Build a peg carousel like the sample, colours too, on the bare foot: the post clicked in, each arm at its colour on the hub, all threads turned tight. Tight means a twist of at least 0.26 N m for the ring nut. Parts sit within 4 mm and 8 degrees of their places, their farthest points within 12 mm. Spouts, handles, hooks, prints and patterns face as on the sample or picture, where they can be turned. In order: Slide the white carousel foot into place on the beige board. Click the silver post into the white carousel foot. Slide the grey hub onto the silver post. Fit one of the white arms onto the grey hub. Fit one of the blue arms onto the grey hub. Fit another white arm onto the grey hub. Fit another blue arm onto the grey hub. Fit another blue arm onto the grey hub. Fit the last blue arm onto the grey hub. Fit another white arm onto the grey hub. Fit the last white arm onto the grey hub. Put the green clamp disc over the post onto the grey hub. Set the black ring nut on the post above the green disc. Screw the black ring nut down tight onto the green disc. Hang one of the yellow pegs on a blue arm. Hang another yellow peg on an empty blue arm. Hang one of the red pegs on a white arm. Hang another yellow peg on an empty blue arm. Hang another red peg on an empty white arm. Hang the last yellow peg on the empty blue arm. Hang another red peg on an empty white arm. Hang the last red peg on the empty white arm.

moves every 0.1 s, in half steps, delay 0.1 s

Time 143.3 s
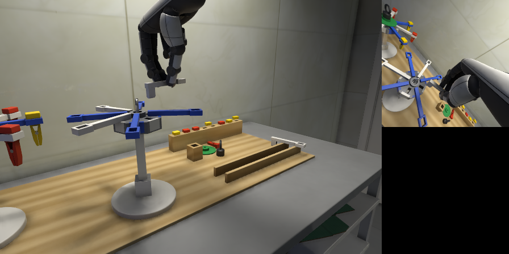C517 R480509391502599514419493559006t521554676i533581678m509581677r486561580l469559572e580422297

R497522497
R502522499
R502514501
hold
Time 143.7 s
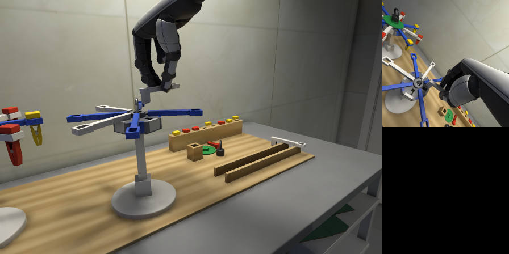C517 R479513391500599514418492557006t521554676i533581678m509581677r486561580l469559572e580422298

hold
hold
Rt501518494
hold
R504498499
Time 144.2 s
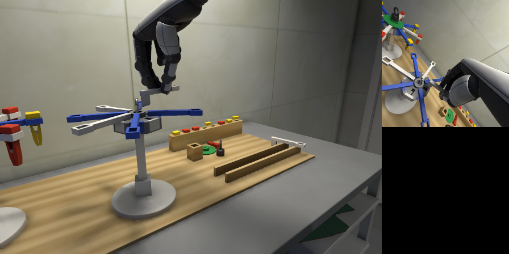C517 R479513391500599513418492557006t521554676i533581678m509581677r486561580l469559572e580422298

hold
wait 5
R506506495
R508514494
R508518494
